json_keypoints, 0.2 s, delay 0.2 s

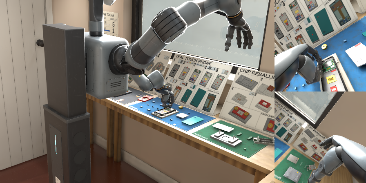R 465 -421 438, 1 0 -100, 100 0 1, 96, tips 17 -13 122, 29 106 123, 6 107 125, -18 107 121. L 519 -13 21, 2 0 -100, -98 -19 -2, 0, tips 17 -40 107, 24 -50 109, 6 -45 63, -14 -43 56. Base. Camera -720 -1128 667, 63 70 -32, 75 -66 3
{"right": {"points": [464.5, -421.5, 557.5, 407.4, -421.5, 437.1, 523.3, -421.2, 438.0], "thumb": [16.9, -12.7, 121.9], "index": [29.1, 106.0, 123.5], "middle": [5.6, 107.0, 124.6], "ring": [-18.0, 106.8, 121.1]}, "left": {"points": [517.4, -12.5, 140.6, 509.6, -14.8, 20.5, 529.2, -11.0, 20.8], "thumb": [16.5, -39.9, 107.0], "index": [24.2, -50.3, 108.8], "middle": [5.6, -45.0, 63.4], "ring": [-13.6, -42.9, 56.4]}, "base": [0.0, 0.0, 0.000]}

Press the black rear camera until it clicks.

{"right": {"points": [465.7, -421.5, 557.0, 408.4, -421.5, 436.6, 524.4, -421.2, 437.3], "thumb": [16.8, -12.7, 121.9]}, "left": {"points": [517.8, -11.7, 128.5, 509.3, -13.6, 8.4, 529.0, -9.7, 8.6], "thumb": [17.7, -44.0, 105.9], "index": [23.3, -45.9, 106.6], "middle": [5.6, -44.6, 63.7], "ring": [-13.4, -42.6, 56.7]}}
